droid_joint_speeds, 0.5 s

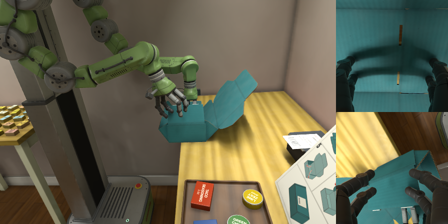R joints -15 -33 61 77 143 103 11, 473 -119 142, 33 0 -94, -83 48 -29, 60, tips 18 -38 147, 18 38 146, -18 32 146, -18 -38 147. L joints -11 17 9 61 147 105 68, 531 110 15, 1 0 -100, 0 100 0, 126, tips 18 74 147, 18 -74 147, -18 -74 147, -18 74 147. Torso joints 807. Base. Camera 574 -867 521, -15 88 -44, 99 12 -10

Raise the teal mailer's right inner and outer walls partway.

[0.03, 0.12, 0.28, -0.15, -0.27, 0.61, -0.04, 0.53, 0.000, 0.000, 0.000, 0.000, 0.000, 0.000, 0.000, 0.008, 0.002, 0.000, 0.000, 0.000, 0.00, 0.00, 0.00, 0.00, 0.00, 0.00, 0.00, 0.07, -0.001, 0.003, -0.001, 0.000, 0.000, 0.000, 0.000, 0.000, 0.000, 0.000, 0.000, 0.000, 0.000, 0.000, 0.000, 0.000]
